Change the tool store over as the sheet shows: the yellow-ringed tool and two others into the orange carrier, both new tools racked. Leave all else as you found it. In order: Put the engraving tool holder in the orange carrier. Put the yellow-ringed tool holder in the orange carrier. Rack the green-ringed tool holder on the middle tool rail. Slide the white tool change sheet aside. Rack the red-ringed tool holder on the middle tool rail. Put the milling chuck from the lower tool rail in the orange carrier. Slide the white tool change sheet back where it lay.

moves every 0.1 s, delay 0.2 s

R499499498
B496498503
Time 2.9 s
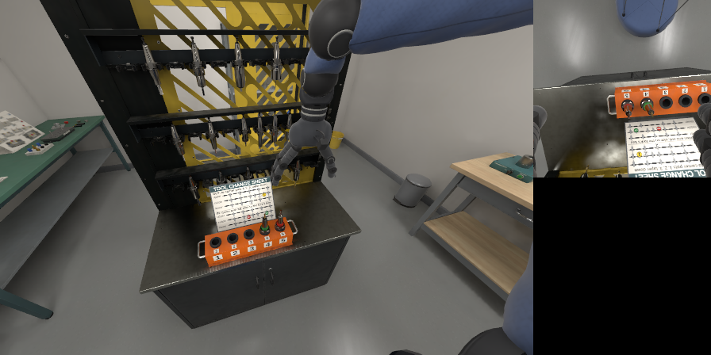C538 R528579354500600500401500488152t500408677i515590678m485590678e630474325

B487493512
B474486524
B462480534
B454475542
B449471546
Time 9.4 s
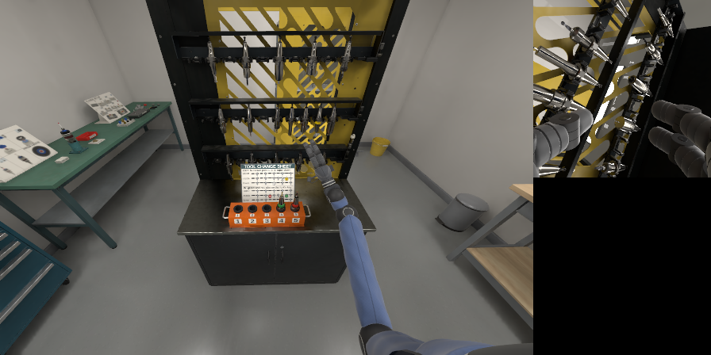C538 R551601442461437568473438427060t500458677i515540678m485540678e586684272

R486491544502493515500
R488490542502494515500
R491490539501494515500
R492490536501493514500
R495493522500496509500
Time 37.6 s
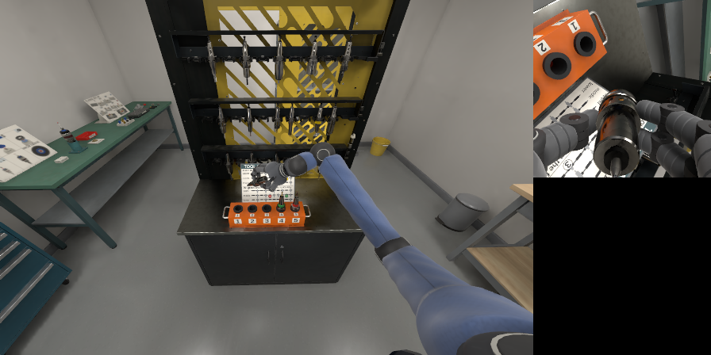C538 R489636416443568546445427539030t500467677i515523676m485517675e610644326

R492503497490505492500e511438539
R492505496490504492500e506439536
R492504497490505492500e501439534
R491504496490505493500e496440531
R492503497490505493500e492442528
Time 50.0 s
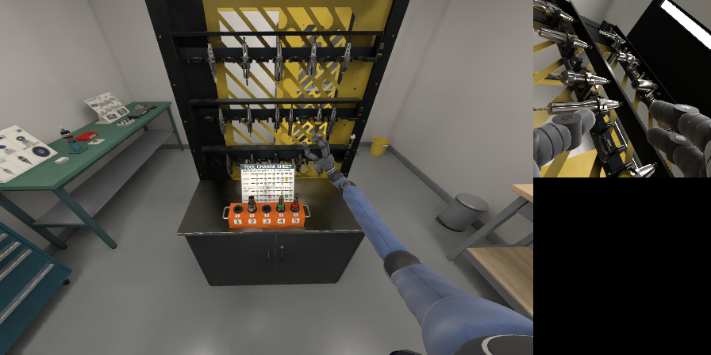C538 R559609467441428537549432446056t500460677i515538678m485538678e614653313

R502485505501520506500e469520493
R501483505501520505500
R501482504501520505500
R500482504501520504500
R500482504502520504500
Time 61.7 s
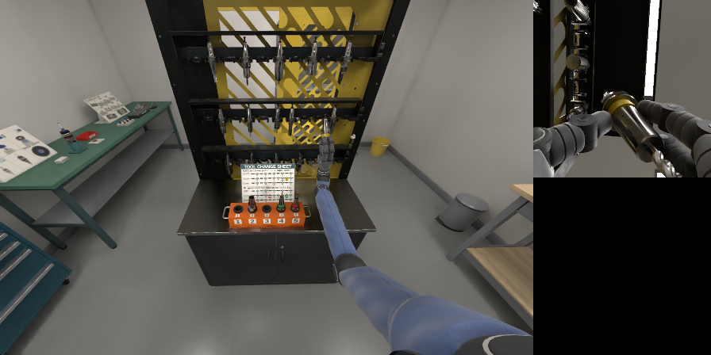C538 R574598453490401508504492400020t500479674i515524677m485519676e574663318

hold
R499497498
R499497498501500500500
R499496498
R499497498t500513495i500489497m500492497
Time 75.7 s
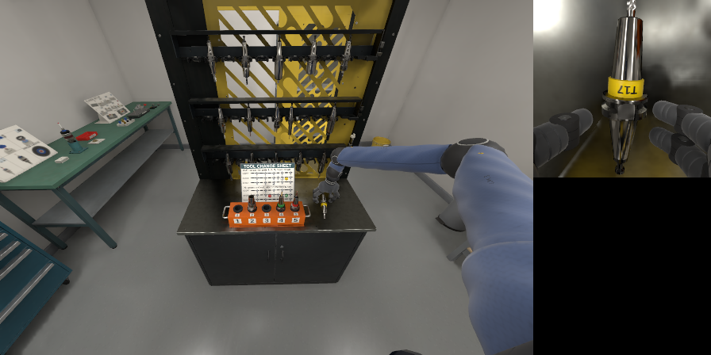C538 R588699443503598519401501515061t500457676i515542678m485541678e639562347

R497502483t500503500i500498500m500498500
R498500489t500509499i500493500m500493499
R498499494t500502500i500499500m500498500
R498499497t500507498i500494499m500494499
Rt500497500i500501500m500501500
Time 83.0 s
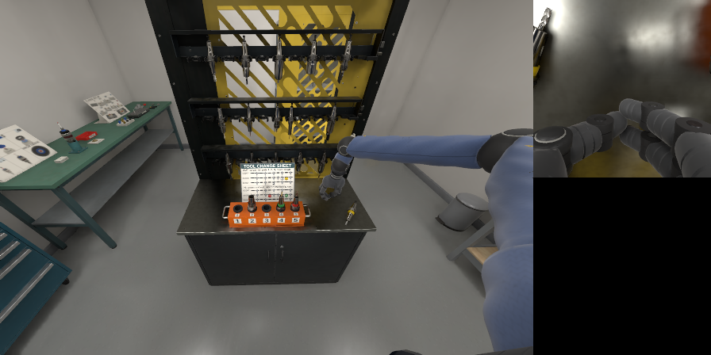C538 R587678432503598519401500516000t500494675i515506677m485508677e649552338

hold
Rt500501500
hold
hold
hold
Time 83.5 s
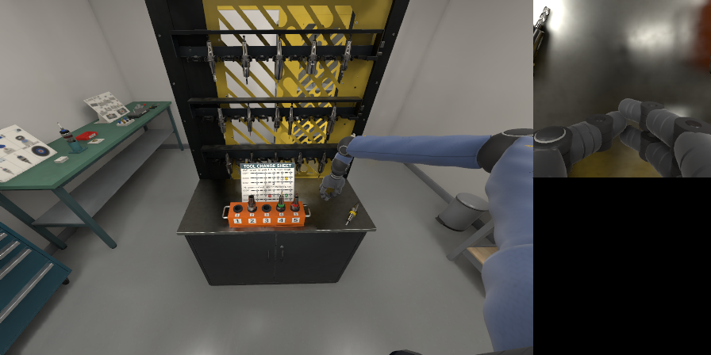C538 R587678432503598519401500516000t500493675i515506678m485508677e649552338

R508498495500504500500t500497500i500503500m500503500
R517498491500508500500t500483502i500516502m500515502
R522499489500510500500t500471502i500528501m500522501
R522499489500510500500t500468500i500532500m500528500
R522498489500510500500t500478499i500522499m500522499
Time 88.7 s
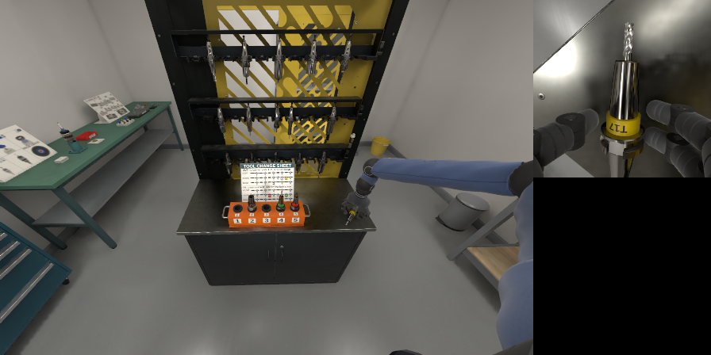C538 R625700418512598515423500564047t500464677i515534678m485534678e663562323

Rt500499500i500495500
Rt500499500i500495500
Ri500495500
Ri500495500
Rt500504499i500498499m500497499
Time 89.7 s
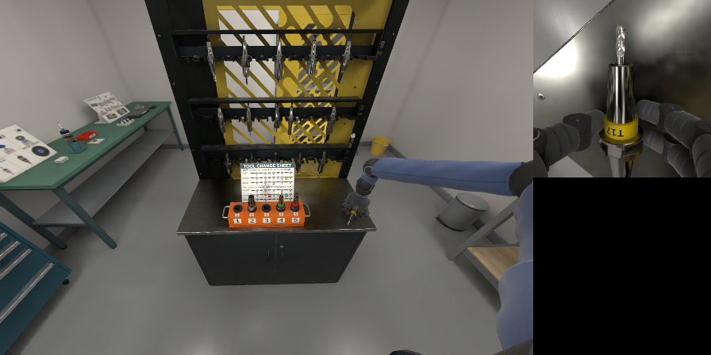C538 R625700418512598515423500564031t500473675i515522677m485531677e663562323

Rt500513496i500490497m500486496
hold
hold
hold
hold
R499496499
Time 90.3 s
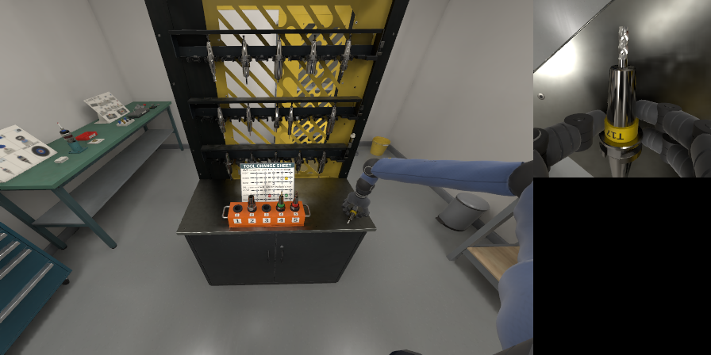C538 R625700418512598515423500564030t500473675i515521676m485530677e663562323

R499493499
R499491499t500515495i500490497m500486496
R499490499t500518494i500489497m500484496
Rt500520493i500487496m500482495
R499494498t500521492
Ri500486495m500481494
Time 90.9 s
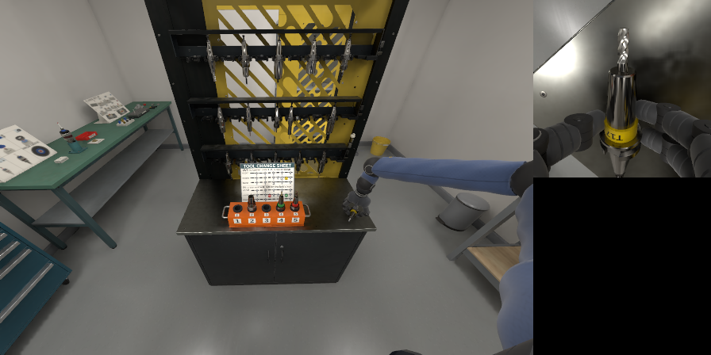C538 R625699418512598514423500564030t500473675i515520677m485530677e663561323

R499496499
R498497500
R495497502499500500500
R492497505498500501500
R486497510498500502500
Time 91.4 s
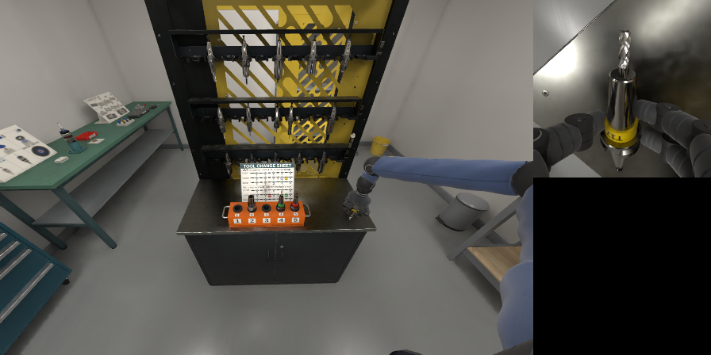C538 R625698418512598514423500564029t500473675i515520677m485530677e663561323

R482498514497500502500
R481498515497500502500
R481497515497499502500
R481498515498500502500t500519493i500489496m500483495
R481498516498500503500t500515495i500491497m500486496
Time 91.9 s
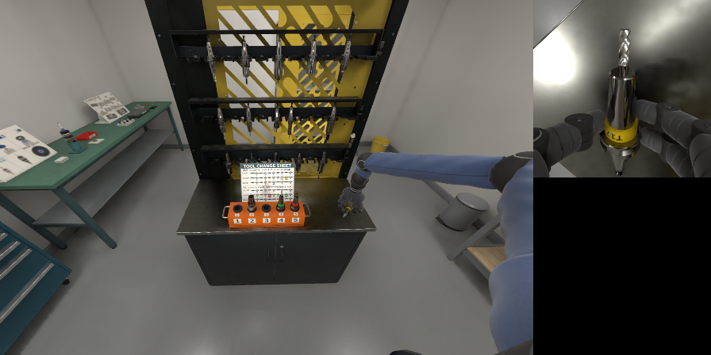C538 R618698424509599510423501564029t500473675i515520677m485529677e657562330

R481498514497500503500t500517494i500489496m500484495e477503522
R481498514497500502500t500520493i500487496m500482495
R480498515498499502500t500521492i500486495m500481494
R481498515498499502500t500519494i500488496m500483495
R481498515498500502500t500520493i500487495m500482494
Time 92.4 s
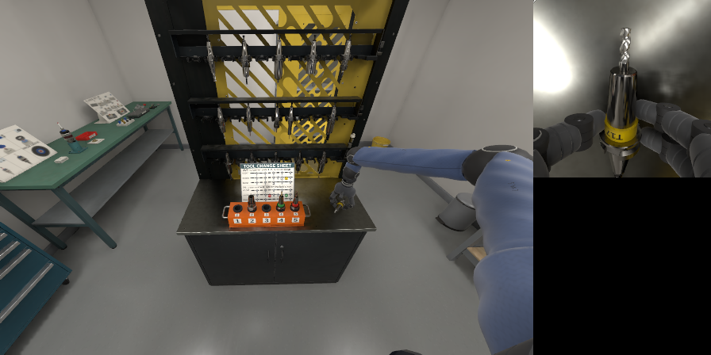C538 R609698433505600505423501564029t500473676i515520677m485529677e647563340

R481498516498500502500t500521492
R481498515498500502500
R482498514498500502500
R485499511
R490499507
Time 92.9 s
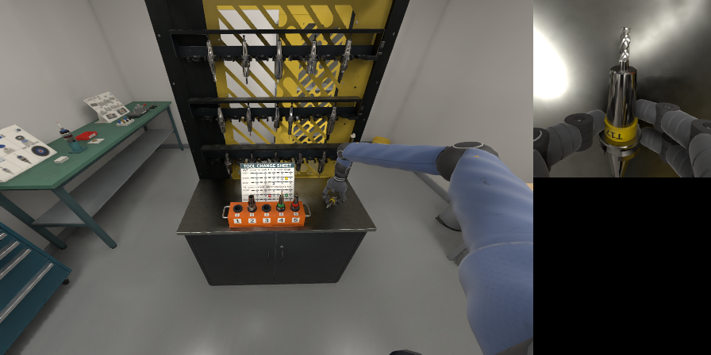C538 R599698441501600501423501564029t500473676i515520677m485529677e636565348

R494501503
R497502500
hold
hold
hold
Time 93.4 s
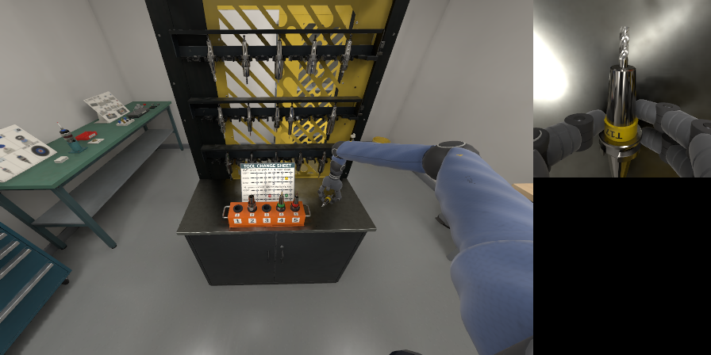C538 R595699445500600499423501564029t500473676i515520677m485529677e630567352

Rt500511497i500493498m500491498
Rt500501500i500499500m500499500
Rt500499500i500502500m500501500
Rt500498500i500503500m500503500
R500498499t500497500i500504500m500503500
Rt500492500i500512500m500508500
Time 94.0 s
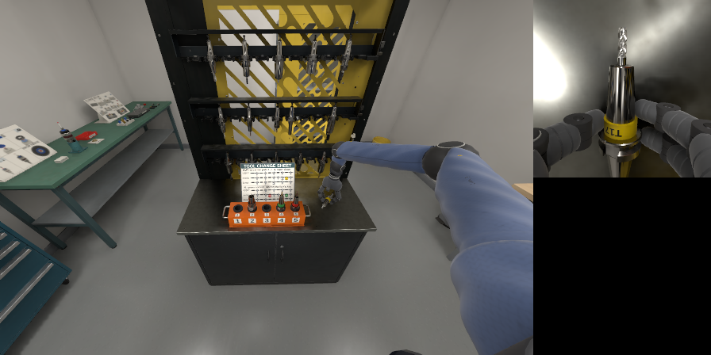C538 R595699445500600500423500564033t500471676i515521678m485530677e630567352

Rt500489500i500514500m500509501
Rt500492500i500512500m500505501
Rt500497500m500501501
hold
Rm500499500
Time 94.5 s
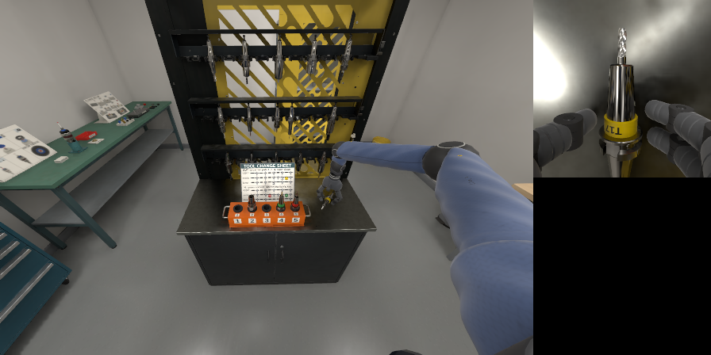C538 R595699445500600500423500564054t500461676i515535678m485539678e630567352

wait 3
R502499502500497500500
R505500505501495500500
R504499504
hold
hold
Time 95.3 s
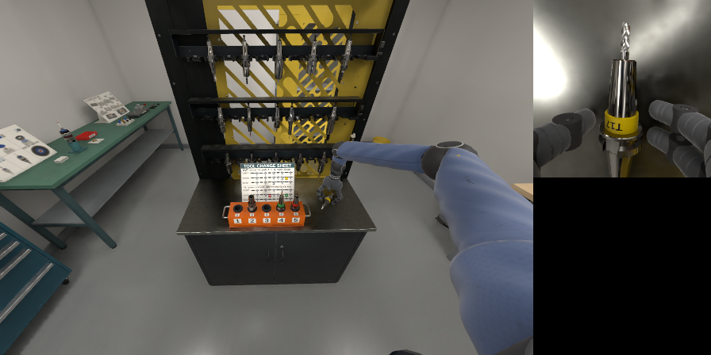C538 R596700446500600500420500561055t500461676i515537678m485538678e630567352

Rt500504500i500496500m500496500
Ri500495500m500495500
Rt500504500m500495500
Rt500504500i500495500m500495500
Rt500504500i500495500m500495500
Rt500504500i500495500m500495500
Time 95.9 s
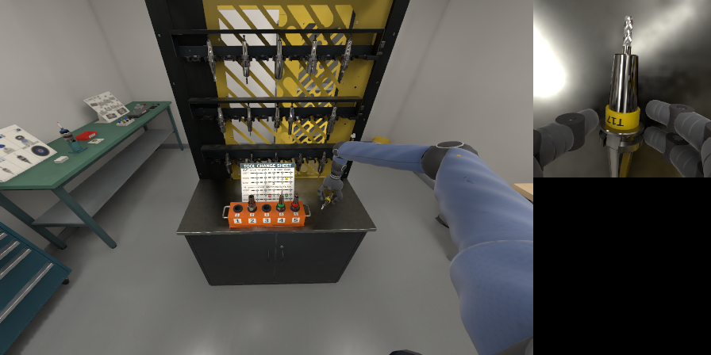C538 R597700447500600500420500560047t500464676i515533678m485534678e630567352

Rt500499500i500495500m500500499
Ri500495500
Ri500495500
Ri500495500
Rt500505499i500497499m500497500
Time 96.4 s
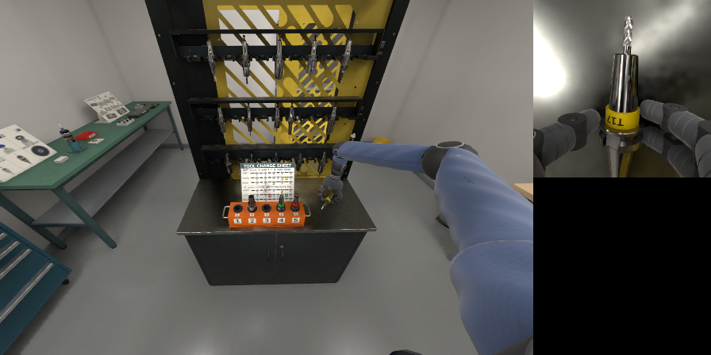C538 R597700447500600500420500560042t500465677i515527678m485532678e630567352

Rt500515496i500491497m500490498
Rt500524493i500485494m500484496
Rt500524492i500482493m500483495
Rt500524492i500481493m500481495
hold
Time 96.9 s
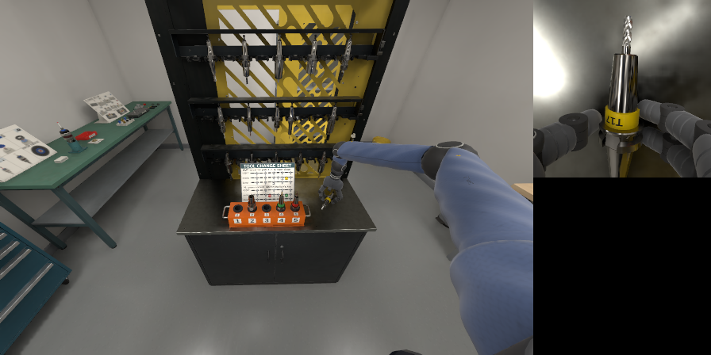C538 R597700446500600500420500560037t500468676i515524678m485531677e630567352

hold
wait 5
R499495499
R499493499
R499491499
R499489499
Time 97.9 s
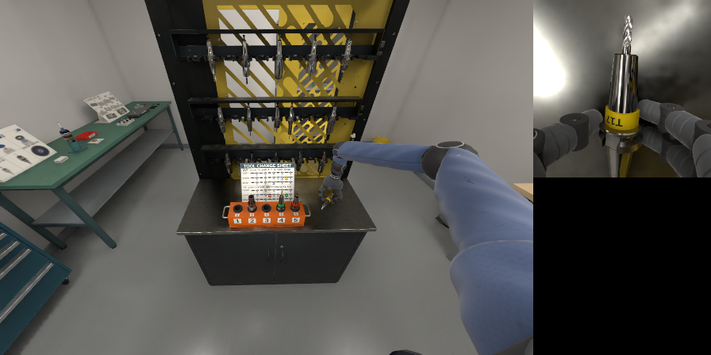C538 R597700446500600500420500560037t500468676i515524678m485530678e630567352

R499488499
R500487499
R500485498e496495505
R499486498e496494504
R499490498
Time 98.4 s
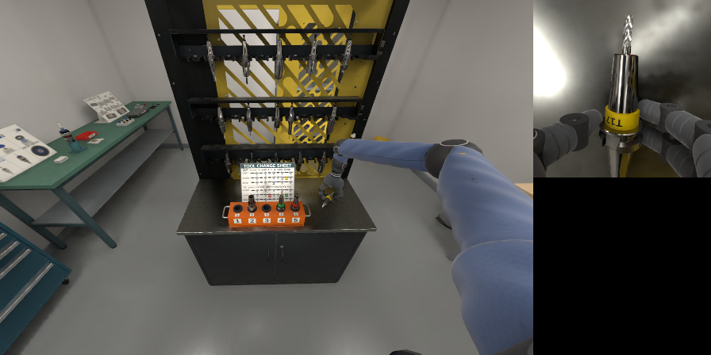C538 R597696446500600500420500560037t500468676i515524678m485530678e631565351

hold
hold
hold
R499495499500502503500
R498494499500504505500
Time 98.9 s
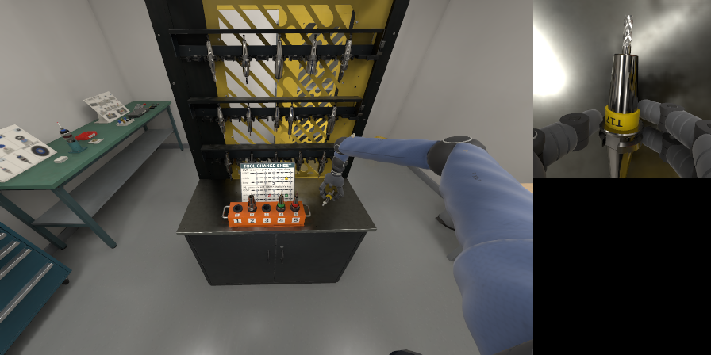C538 R597693446500600500420500560037t500468676i515524678m485530678e631563351

R499493498500505507500
R498492499500506508500
R499492499500508510500
R498492499500510512500
R499491498500510513500
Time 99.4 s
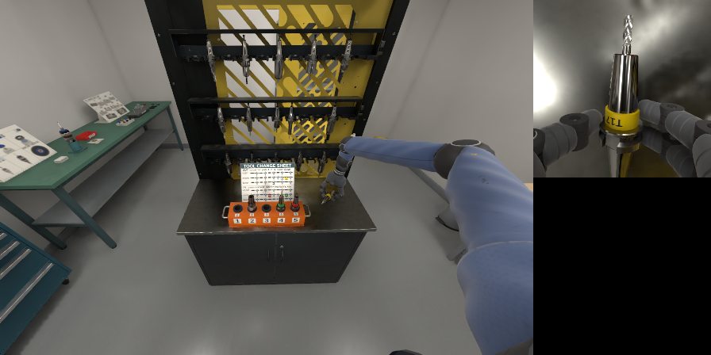C538 R596692447489599501426491567037t500468676i515524678m485530678e635564349

R498490498500510513500
R499491498500510513500
R499491498500510514500
R499491498500510514500
R499491498500511513500
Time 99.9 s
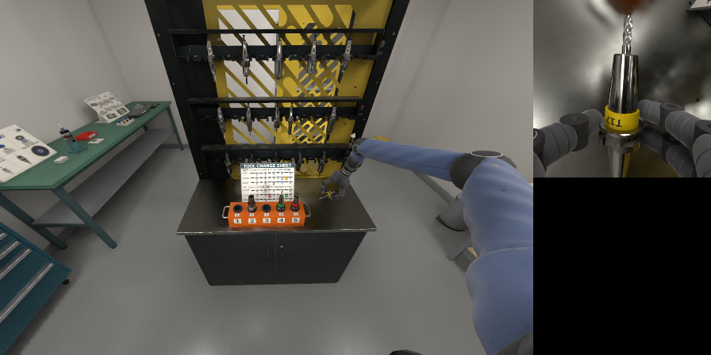C538 R595689447467594504444477579037t500468676i515524678m485530678e644569341

R498491498500511514500
R498489498500511514500
R499489498500511514500
R499489498500511514500
R498490497500510514500e512514483
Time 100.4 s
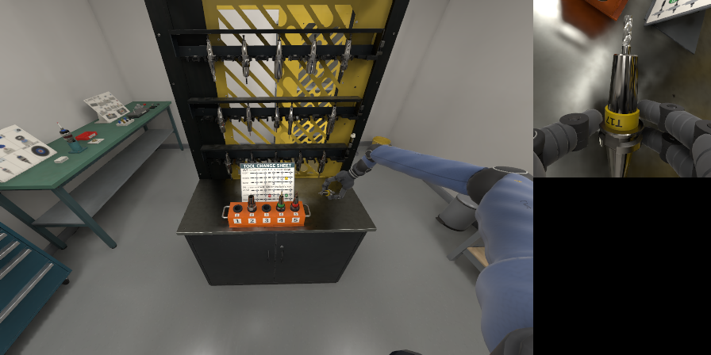C538 R593686447447584512467467588037t500468676i515524678m485530678e653575332

R498489497500510514500e512513483
R498490498500511514500e512515481
R499490498501511513500
R499491497501510513500i500483494m500481494
R498491497500510514500
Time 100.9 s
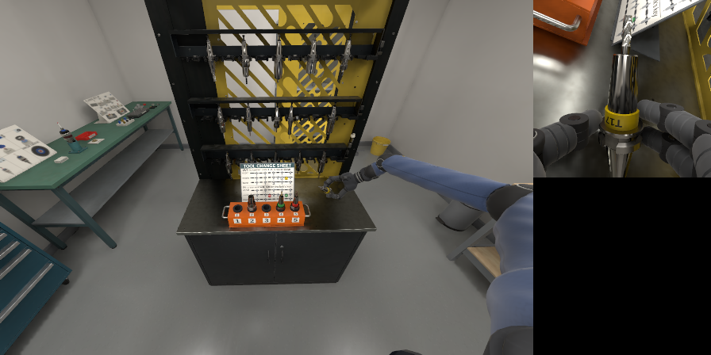C538 R592681447431569523494463593037t500468676i515524677m485530678e661581321

R497492498500511514500
R498492498501511513500
R498492497501511513500
R498492497500511514500
R498493497500511514500
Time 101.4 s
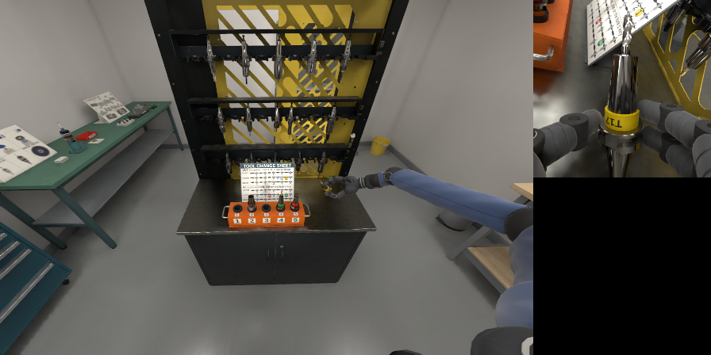C538 R591678447423552537520464591037t500468676i515524678m485530678e667589309

R496493497501511514500
R497494497501511514500
R497495497501511514500
R497495498501511514500
R496496497500511514500e498521485
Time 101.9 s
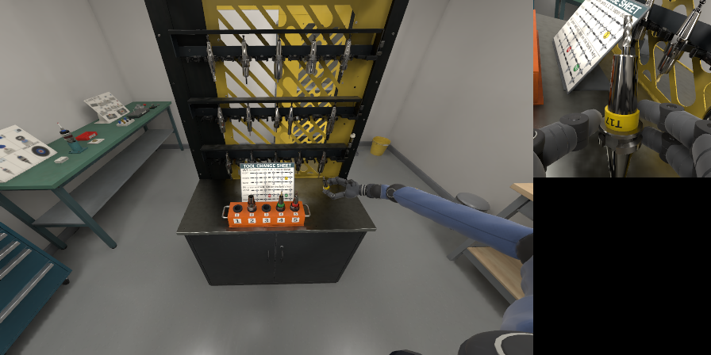C538 R590675447422533553546473585036t500468676i515524677m485530678e671599297

R496496497500511513500e497521486
R496496497501510513500
R495497497501510514500
R496497498500511513500
R497497498500509510500
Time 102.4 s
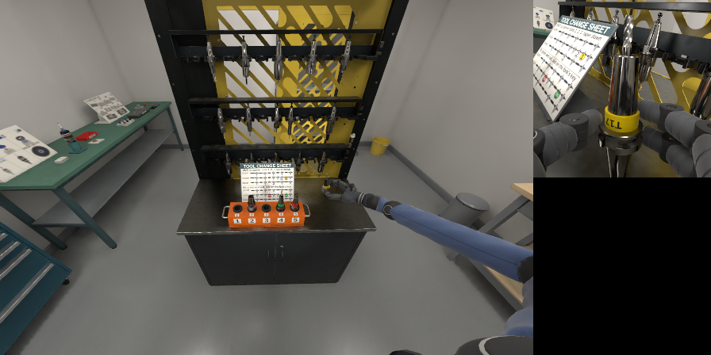C538 R588674446427515567566487574036t500468676i515524677m485530678e671609288

R497497498501506508500
R498501498501505506500t500512497i500490498m500489498
R498500499500505506500t500507499i500492499m500493500
Rt500489508i500507506m500507506
Rt500490508i500506506m500506506
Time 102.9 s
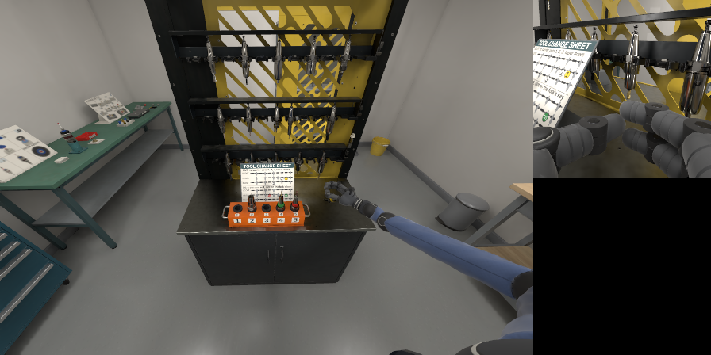C538 R588673447436503576576499565000t500493669i515506672m485510672e668619283

Rt500493506i500504504m500504504
R499498499t500500502i500498501m500498501
Rt500504500i500496500m500495500
Rt500505500i500496500
R500498499500501500500t500493500i500511500m500507500
R502500498500503500500t500483500i500521500m500517500
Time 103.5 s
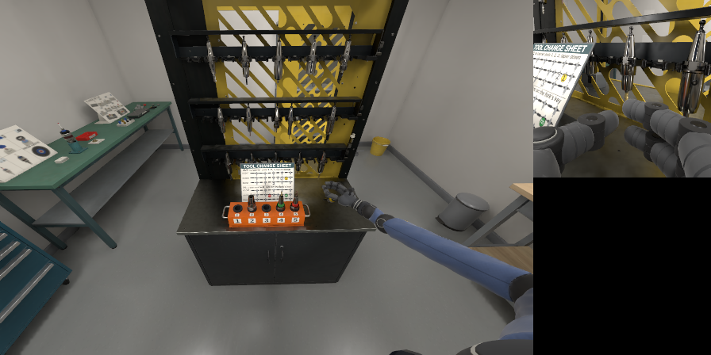C538 R588673447437502578578501563003t500485676i515509678m485513678e668621282

R505502498500505500500t500476500i500525500m500525500
R506503498500507500500t500476500i500526500m500524500
R506506496500507500500m500517500
R507509495500507500500t500491500i500511500
R507510495499507500500m500504500
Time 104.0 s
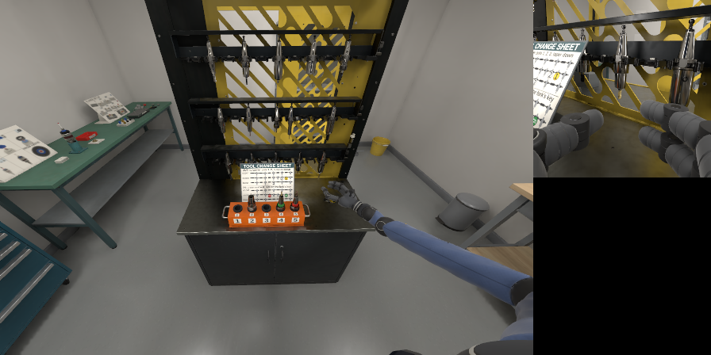C538 R590675446442502582582501558045t500465677i515532678m485533678e668622279

R507511494499507500500
R507512494500507499500
R507513494500506499500
R506512495500505500500
R504512495
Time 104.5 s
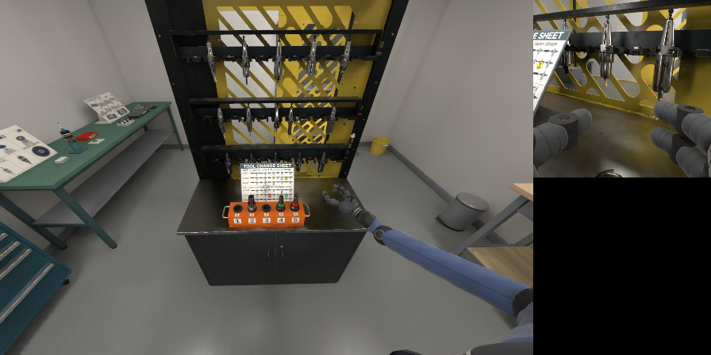C538 R595681444453502588588501547063t500456677i515542678m485542678e667626275

R501512495e496505500
R501509497e497503502
R500507497
R499503498
R500500497499501499500
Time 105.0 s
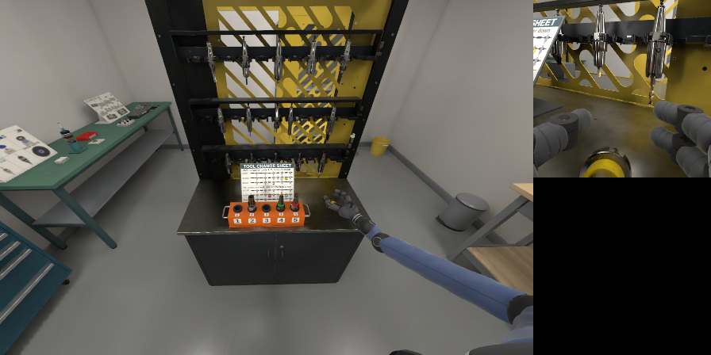C538 R598689442456501590590500544063t500456677i515542678m485542678e665630273

R501499495
R501498492498500498500
R503497487497500497500
R504497483496500495500
R505498479496499495500
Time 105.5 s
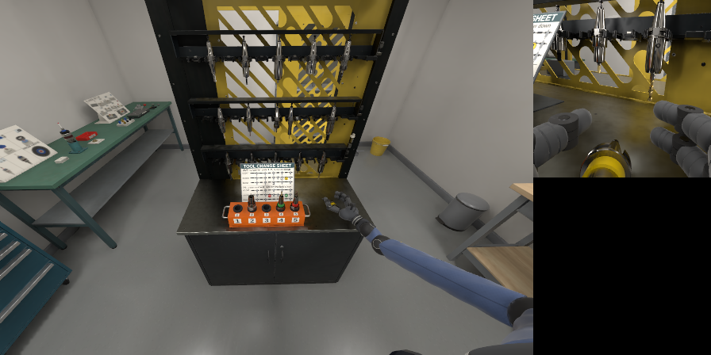C538 R598690440457502590590500543063t500456677i515542678m485542678e665630272

R505497477497499494500
R505499476497499494500
R505498478497500495500e514478493
R505498480497500496500
R504497484498499496500
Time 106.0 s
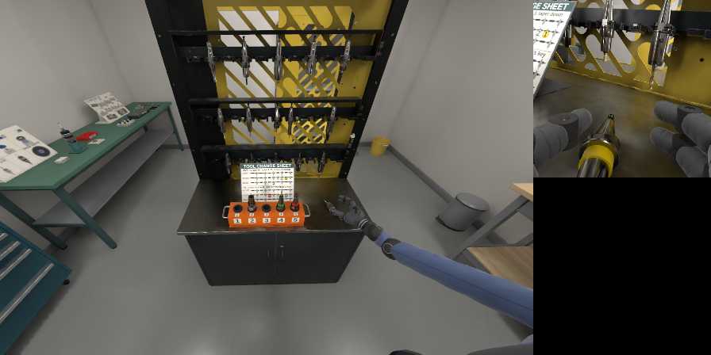C538 R601690430457512590590494544063t500456677i515542678m485542678e674619266

R502498488498499497500
R501498492
hold
hold
R499498499
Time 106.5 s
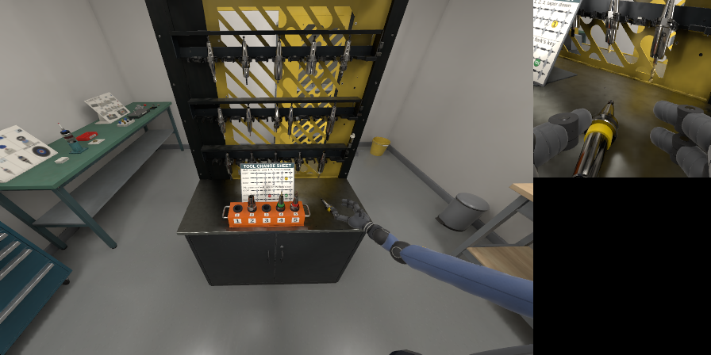C538 R604690422458518589589491544063t500456677i515542678m485542678e679611264

hold
R498499499500501499500t500498500i500502500m500503500
R494499500501505499500
R490499500501509499500t500497500i500503500m500503500
R488500500500511499500
R486500500500510499500t500495500i500505500m500504500
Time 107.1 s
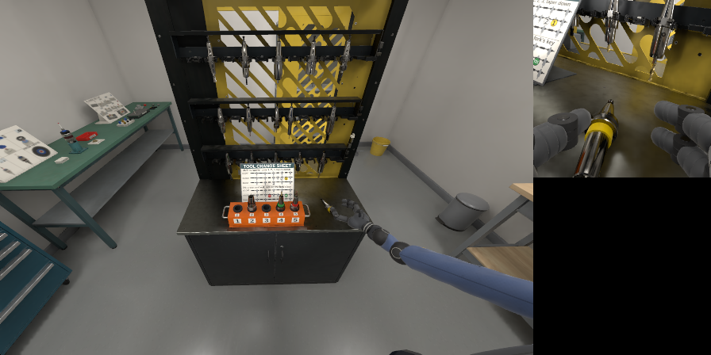C538 R603690422460518590590490542066t500455677i515543678m485544678e678612264

R484503498t500496500i500504500
R482506497t500495500i500505500m500505500
R485510499501500499500
R487513502
R491513506e490514507
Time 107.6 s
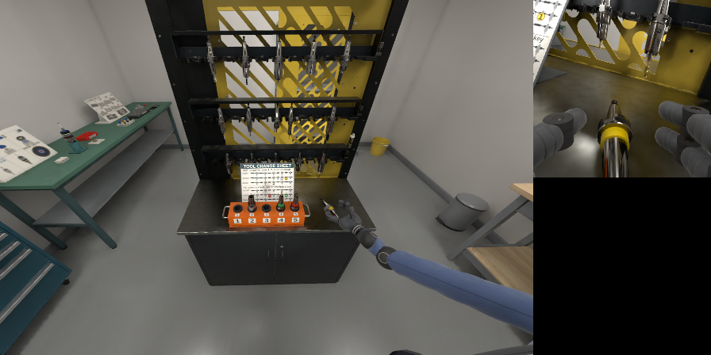C538 R596692422472518594595489530076t500450677i515548678m485548678e674621263

R494511508
R495508508
R495506506t500501500i500499500m500499500
R496503504500501499500t500505500i500496500m500496500
R496501501
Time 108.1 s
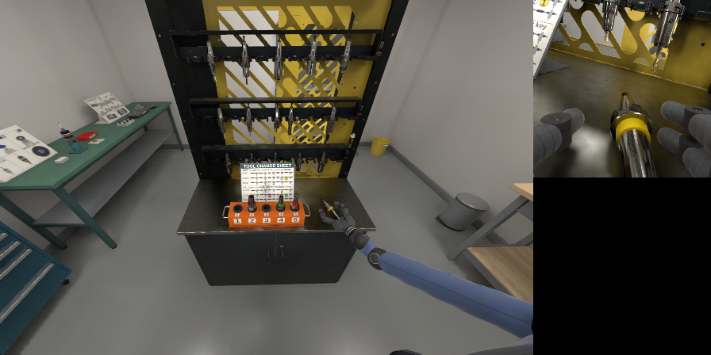C538 R592699426472518594594488531079t500448677i515550678m485550678e669628265

R496500499t500507500i500495500m500495500
R496499498t500501500i500498500m500498500
R495499498500500499500t500504500i500497500m500497500
R495499497t500509498i500493499m500492499
R495498497t500518496i500486498m500486498
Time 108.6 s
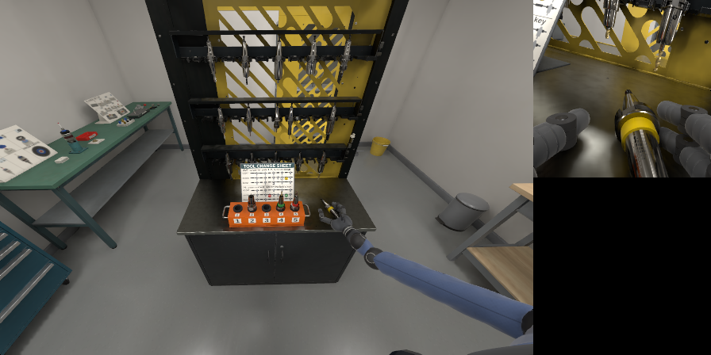C538 R590701427473518595595487530069t500454677i515546678m485546678e667631266

R496498498t500523495i500481497m500481497
Rt500496502i500501501m500500501
hold
Rt500488503i500506502m500505502
Rt500497501
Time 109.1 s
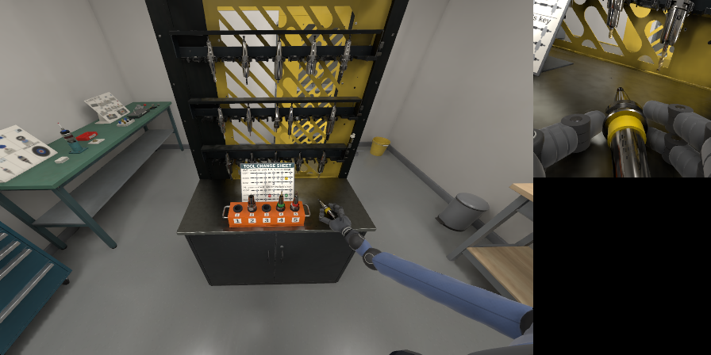C538 R588701426473518595594486530038t500471674i515531676m485532676e666632266

Rt500501500m500499500
hold
hold
hold
hold
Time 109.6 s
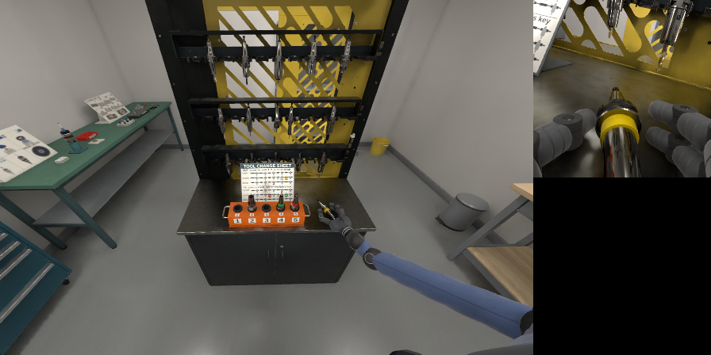C538 R588701426473518595594486530054t500461677i515537678m485537678e666631266

R498498497501500497500t500502500i500498500m500498500
R498498496502500496500t500507499i500495499m500495499
R499499497502500497500t500505500i500495500m500495500
Rt500505500i500495500m500495500
Rt500499500i500496500m500496500
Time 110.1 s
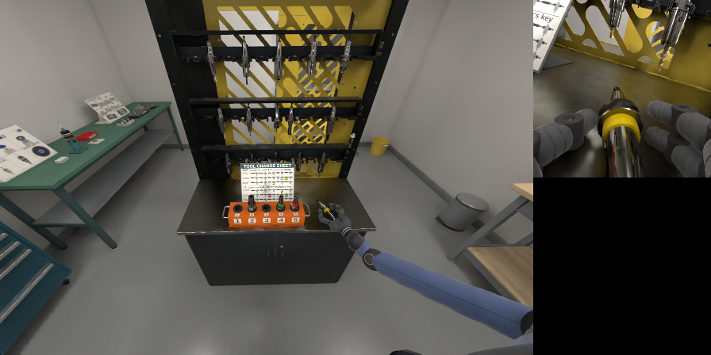C538 R588701426473518595594483530050t500463677i515536678m485536678e666632266

Rt500499500i500496500m500495500
Ri500496500m500495500
Ri500496500m500495500
Ri500496500m500495500
Ri500496500m500495500
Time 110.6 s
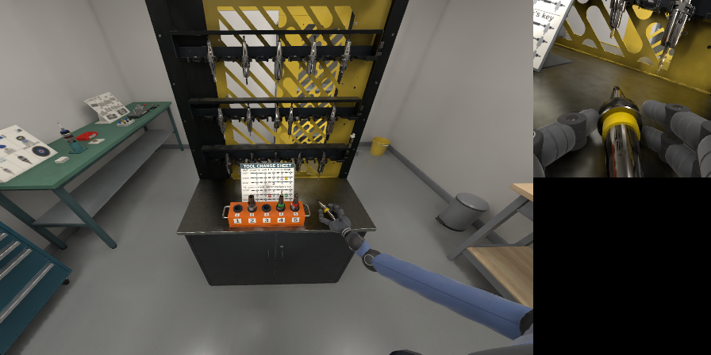C538 R588701426474517595594482529041t500465677i515529678m485529678e666632266

Ri500496500m500501500
Rt500502500i500499500m500499500
Rt500511497i500494498m500492497
Rt500519495i500488496m500486496
Rt500515496i500490497m500488497
R499497499t500515496i500488496m500487496
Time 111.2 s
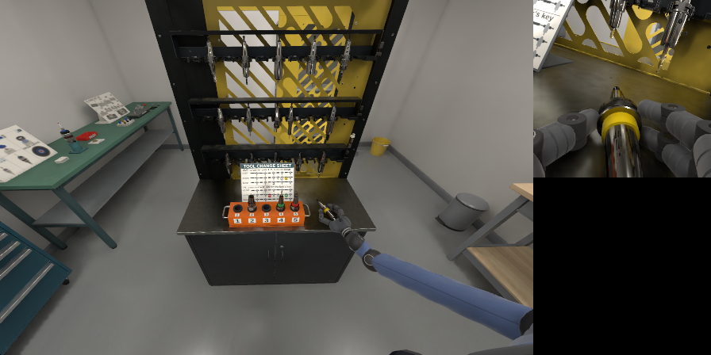C538 R588701426474517595594482529037t500466677i515525678m485525678e666632266

Rt500513496
hold
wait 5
R499496499
hold
hold
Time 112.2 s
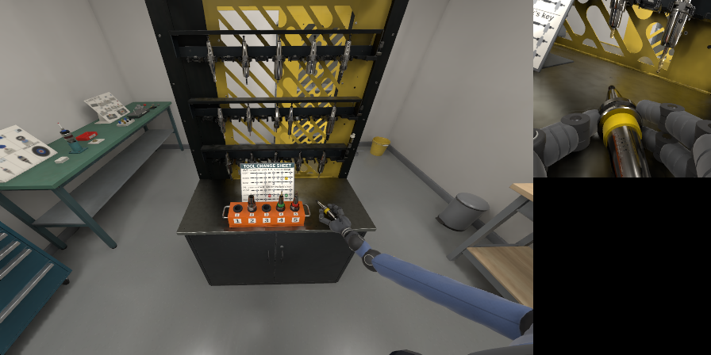C538 R588701425474517595594482530032t500469676i515524677m485524678e666632266

hold
R499495499
R499494499
R500493499
R500492499
R499490499t500516495i500487496m500486495
